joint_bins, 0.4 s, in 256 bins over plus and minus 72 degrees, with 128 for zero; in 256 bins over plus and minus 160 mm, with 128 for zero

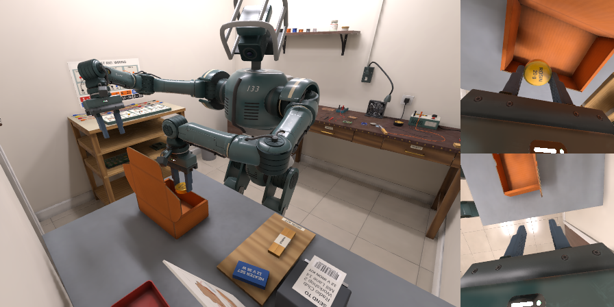R joints 96 44 -78 79 -76 99 -56, 527 -230 271, -1 27 -96, 100 6 0, 44. L joints 79 18 -81 96 -99 96 -95, 433 17 118, -1 0 -100, 14 -99 0, 48. Torso joints 427. Base. Camera 788 576 551, -65 -62 -44, -69 73 0

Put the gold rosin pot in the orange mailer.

128 128 128 128 128 128 128 101 127 118 125 117 126 125 124 99 128 128 128 128
